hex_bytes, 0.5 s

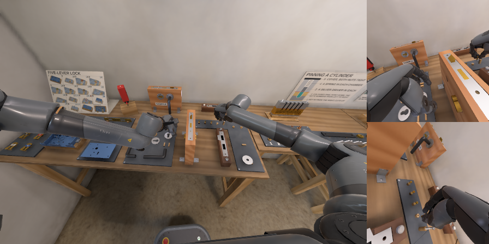R 232 534 561, 19 97 12, -53 0 85, 0, tips 17 39 124, 24 56 124, 6 54 125, -13 40 63. L -47 483 421, 38 92 7, 14 2 -99, 25, tips 16 -18 123, 26 -75 125, 6 -44 74, -13 -40 67. Base. Camera 613, 0 71 70, 100 0 0

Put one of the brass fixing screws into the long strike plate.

9985446E8718815405FFF800800800800800800800800800800800800800800800800800800BBC800800800800800800800800800800800800800800800
